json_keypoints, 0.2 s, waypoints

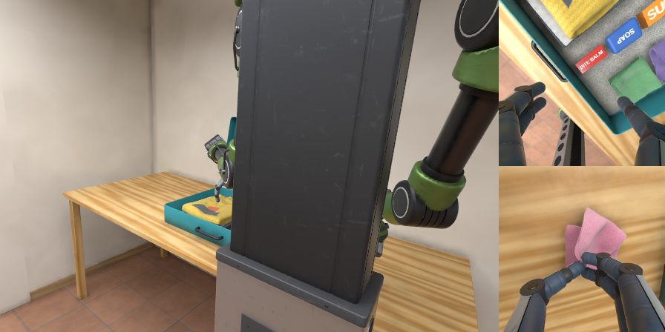R 476 -3 124, 1 17 -98, 9 98 17, 0, tips 0 -5 141, 12 8 144, -12 5 144. L 406 542 224, 0 0 -100, 73 -68 0, 99, tips 0 59 146, 12 -57 146, -12 -57 146. Base. Camera -512 -159 636, 81 54 -23, 57 -82 6
{"right": {"points": [474.7, -24.2, 241.8, 475.2, -13.3, 121.9, 476.9, 6.4, 125.3], "thumb": [0.0, -4.7, 140.6], "index": [11.5, 8.0, 144.0], "middle": [-11.5, 5.2, 143.9]}, "left": {"points": [405.9, 541.8, 343.9, 450.1, 501.1, 224.0, 362.4, 582.1, 223.7], "thumb": [0.0, 59.1, 145.6], "index": [11.5, -57.5, 146.4], "middle": [-11.5, -57.4, 146.4]}, "base": [0.0, 0.0, 0.000]}

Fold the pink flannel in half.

{"right": {"points": [473.9, -18.6, 251.8, 475.4, -9.2, 131.8, 476.2, 10.6, 135.0], "thumb": [0.0, 15.1, 128.5], "index": [11.5, -9.8, 135.6], "middle": [-11.5, -11.0, 135.4]}, "left": {"points": [408.8, 537.9, 344.7, 453.0, 497.1, 225.1, 365.4, 577.2, 224.4], "thumb": [0.0, 59.3, 145.6], "index": [11.5, -57.8, 146.3], "middle": [-11.5, -57.8, 146.4]}, "base": [0.0, -0.2, 0.000]}
